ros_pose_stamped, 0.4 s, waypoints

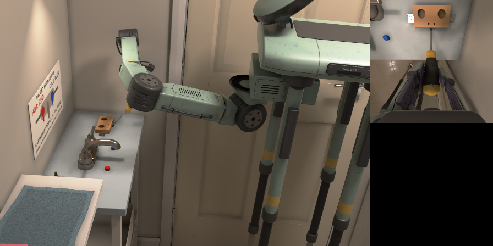R 641 -208 138, -11 -1 -99, 8 -100 0, 32. Camera 331 1394 954, 6 -87 -49, -99 -10 6
pose: {position: {x: 0.6405, y: -0.2076, z: 0.1381}, orientation: {x: 0.997, y: 0.042, z: -0.057, w: 0.003}}
gripper: {position: 0.0315}

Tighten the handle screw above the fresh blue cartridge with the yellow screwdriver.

pose: {position: {x: 0.7343, y: -0.1989, z: 0.1665}, orientation: {x: 0.999, y: 0.044, z: 0.000, w: -0.001}}
gripper: {position: 0.0279}
